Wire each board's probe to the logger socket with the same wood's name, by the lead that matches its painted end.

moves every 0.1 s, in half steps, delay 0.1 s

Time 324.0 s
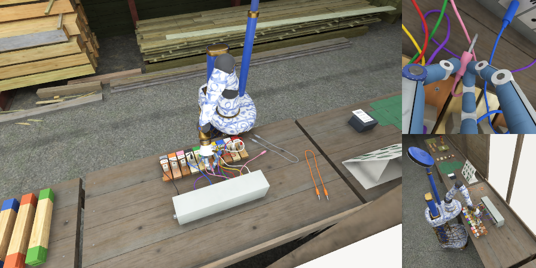C550 R505757400513587452405498469005t500479646i506501648m496502646e521629456

R517530493499502498500t500514494i478490484
R515526486t500514494i479490485m518490487
R513520479499502498500t500513494
R511508470499502498500
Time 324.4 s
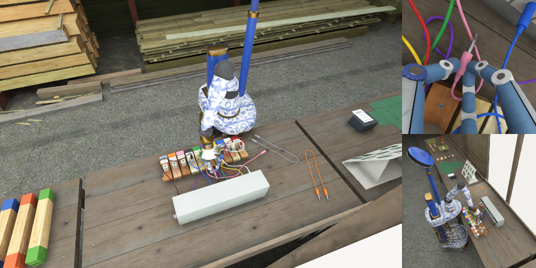C550 R508762398514587452405499470005t500478646i506501648m496502646e521633451

R510498467501502498500m518490488
R509488469501502496500i480491486
R508480473t500513495
R505478476499502498500
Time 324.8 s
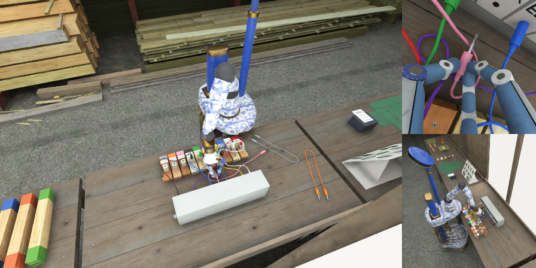C550 R510760391516586452404501471006t500478646i506501648m496502646e522634450

R505482483
R503486489
R502490492
R501494496
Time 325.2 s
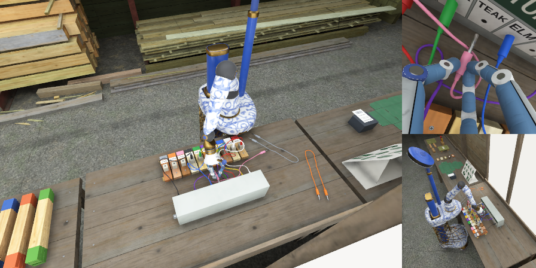C550 R511757388516586452404502472006t500478646i506501648m496502646e523633451

hold
hold
hold
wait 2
R494478506495500496500
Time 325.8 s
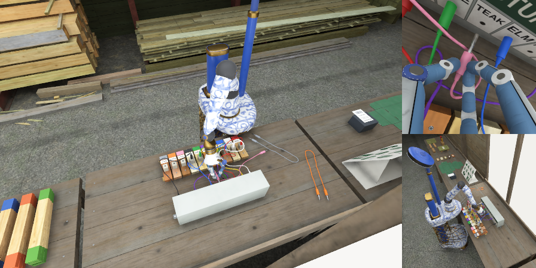C550 R511757388516586452404502472006t500478646i506501648m496502646e523632451

R488452513487502494500
R481428515479504494500
R479412513473504492500
R477404506467506490500t500515493i477489484m520489486
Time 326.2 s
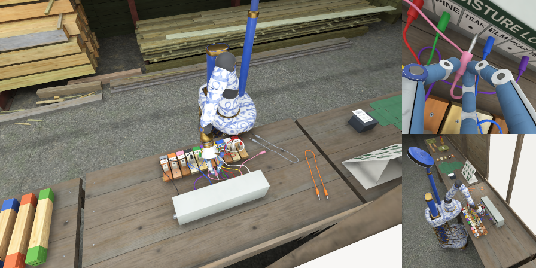C550 R508742390519577439403503474006t500478646i506501648m496502646e522625463

R478404497464508489500t500517492i475488481m522488483
R478404489461510490500t500519491i473487479m524487481
R478404483463514491500
R477406478465516491500t500518491
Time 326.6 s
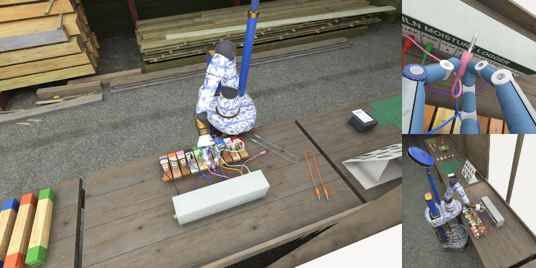C550 R504723388518559421402503480005t500479646i506501648m496502646e523621472

R478410475466518494500
R480422477471518498500
R483436480478514497500
R488452484484510499500
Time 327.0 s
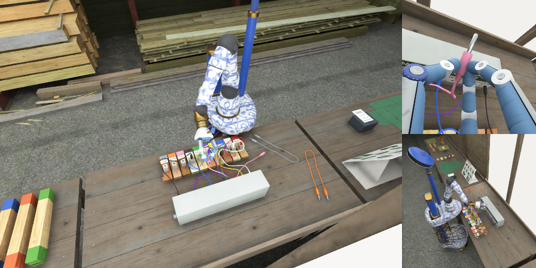C550 R499704383509539408400504491005t500479646i506501648m496502646e525618481

R491468487490508499500t500515493i476488482m521488484
R495484494t500512495i480490486m517490488
R498496499498502499500
hold
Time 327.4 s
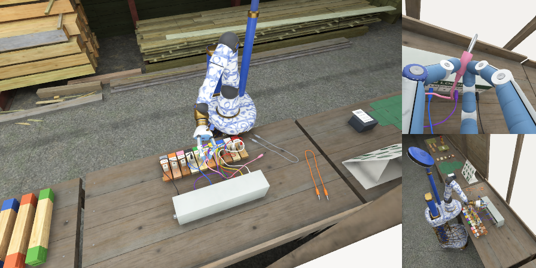C550 R497698381506533406400504496005t500479646i506501648m496502646e527617483

hold
R496516501506510502500
R491536503516522501500
R488556505525532499500t500514494i478490485m518490487
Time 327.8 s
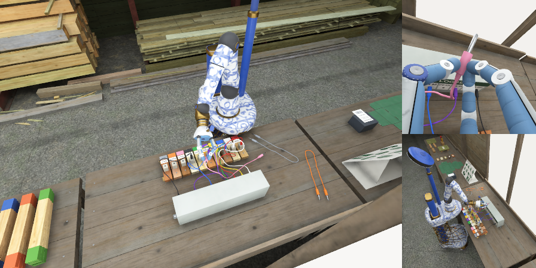C550 R496701381500536407400504502005t500478646i506501648m496502646e527617483

R488566507530538497500t500516493i476489483m521488485
R489560507528532496500t500517491i474487480m523487482
R493548508522524496500t500518491i473487479m524487481
R494542506518520495500
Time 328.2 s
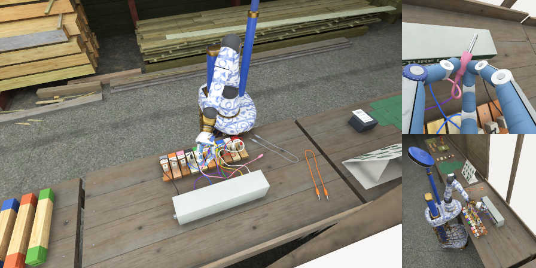C550 R493714383480554418403504526005t500479646i506501648m496502646e529617480

R494542505519520493500t500515493i476488482m521488484e524508468
R493554508523522492500t500512495i479491486m517490488e540514451
R495572511530524490500t500514494i477489484m519489486e539522439
R500582515531518488500t500516492i475488481m521487483e519526439
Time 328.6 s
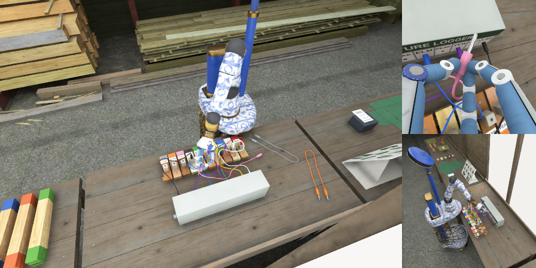C550 R492726385472568432409504541005t500479646i506501648m496502646e534619472

R505584518529506488500t500518491i473487479m524486481e493526448
R518580522526488489500e466522460
R531574522524472490500e443518474
R538558518516458494500
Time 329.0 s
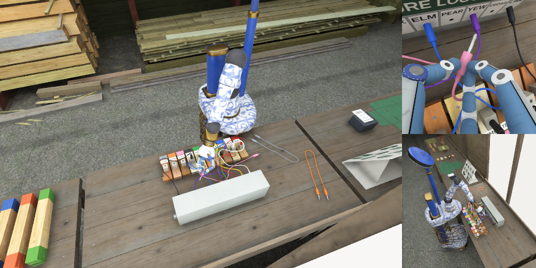C550 R494745389478583448409502541005t500479646i506501648m496502646e533625461

R542538513507448496500
R544526505503444497500
R543522496501444498500
R539520489499450498500
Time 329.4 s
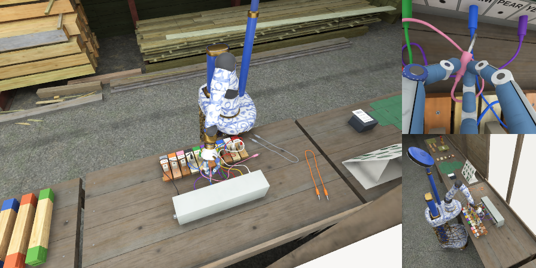C550 R504753391499586449400501504005t500479646i506501648m496502646e522628458

R534518483499458498500
R524514482499468498500
R515510486500478500500t500513494i478489484m519489486
R509504490500488500500t500512495i479491486m517490488
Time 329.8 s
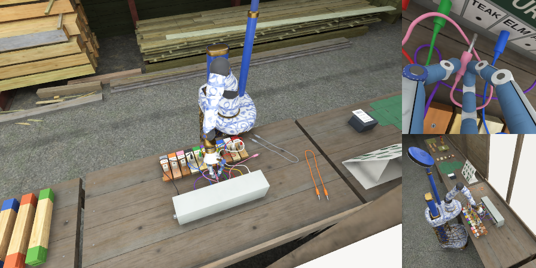C550 R511757388514586451403502475005t500479646i506501648m496502646e516631455

hold
hold
R501474504498488499500
R502450509498474499500
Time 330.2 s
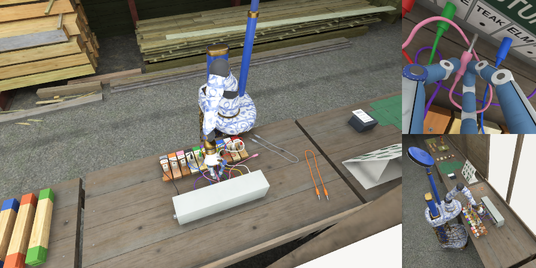C550 R512757387516586451404502471005t500479646i506501648m496502646e515632454

R500444513501458498500t500514494i478490485m518489487
R501448511502444499500t500515493i476489483m521488485
R502456509502438499500t500517492i474487480m523487482
R505464506501436498500t500518491i473487479m524486481
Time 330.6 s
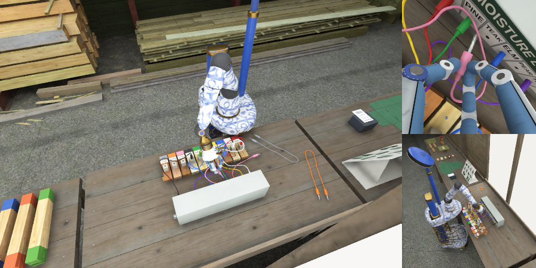C550 R512745390532586460420502440005t500479646i506501648m496502646e517628460

R503470503500436500500
R504476501500436500500
R506480500501438498500
R506482500501438498500
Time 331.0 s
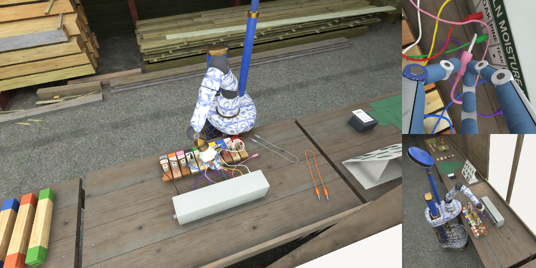C550 R514739391547586480457502410005t500479646i506501648m497502646e515630457

R506484500500438500500t500515493i476489482m521488484
R507486498500438500500t500513495i478490485m518489487
R509490498501438498500t500515493i476489482m520488484
R509492498501436498500t500517492i474488480m522487482
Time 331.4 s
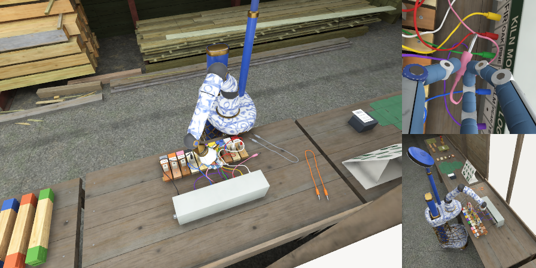C550 R515735392551586504504502400005t500479646i506501648m496502646e513635451

R507492498500436500500t500518491i473487479m523487481
R509492498500438500500
R509494498500438500500
R509494498500438500500t500515493i476489482m520488484
